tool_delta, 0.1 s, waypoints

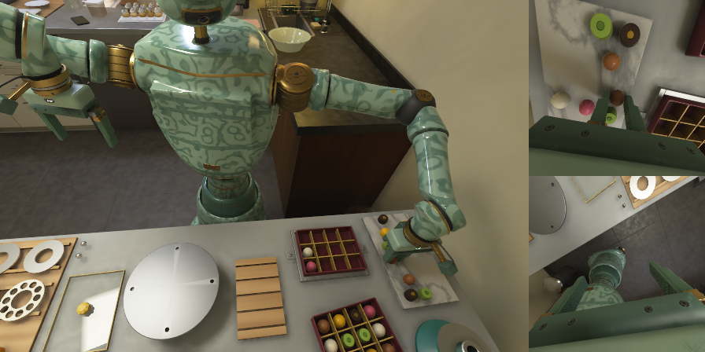R -381 375 429, 1 100 0, -99 1 15, 110. L 376 628 273, 0 100 0, -99 0 -11, 26. Base. Camera 659, 3 75 66, 100 -4 0

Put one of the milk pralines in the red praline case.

R500500500499500500500 L500500500500500501498 B500500500
